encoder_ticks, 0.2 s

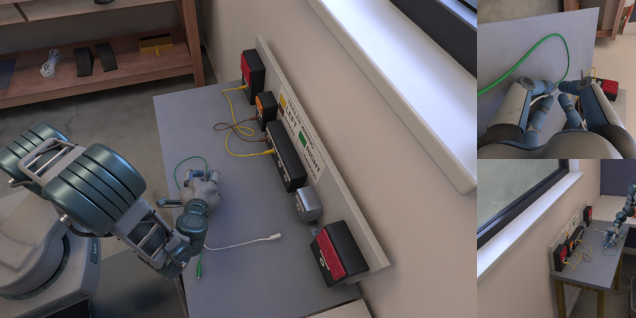R joints -44 101 55 119 -54 30 -59, 484 95 826, 35 75 -56, 80 6 59, 18, tips 0 -20 157, 18 0 157, 0 17 158, -20 0 157. Torso joints 588. Base. Camera 410 -312 1556, 23 49 -84, 91 -41 0
1543,3201,2673,3400,1430,2386,1378,18,0,-20,157,18,0,157,0,17,158,-20,0,157,588,0,0,2048

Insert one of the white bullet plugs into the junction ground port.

1543,3202,2674,3400,1432,2386,1377,0,0,-9,152,5,0,149,0,3,150,-4,0,149,588,0,0,2048
